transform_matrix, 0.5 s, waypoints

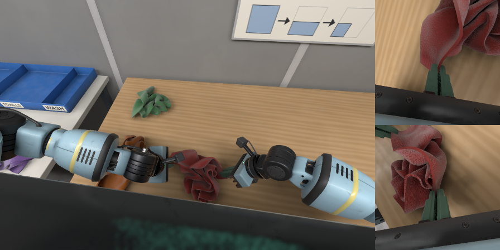R 375 -82 848, 16 55 -82, 86 -48 -16, 3. L 388 117 845, 51 -22 -83, -86 -14 -49, 3. Base. Head 8 50. Camera 89 11 1436, 64 9 -77, 14 -99 0
right matrix: 0.482 0.862 0.159 0.375 0.681 -0.482 0.551 -0.082 0.551 -0.157 -0.819 0.848; gripper: 0.003
left matrix: 0.008 -0.863 0.506 0.388 -0.965 -0.139 -0.220 0.117 0.260 -0.487 -0.834 0.845; gripper: 0.003
base: 0.000 0.000 0.000
head: 0.140 0.874

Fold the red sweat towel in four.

right matrix: 0.235 0.938 0.256 0.378 0.813 -0.334 0.476 -0.084 0.532 0.096 -0.841 0.874; gripper: 0.002
left matrix: -0.072 -0.887 0.455 0.391 -0.965 -0.053 -0.256 0.119 0.252 -0.458 -0.853 0.873
head: 0.139 0.874
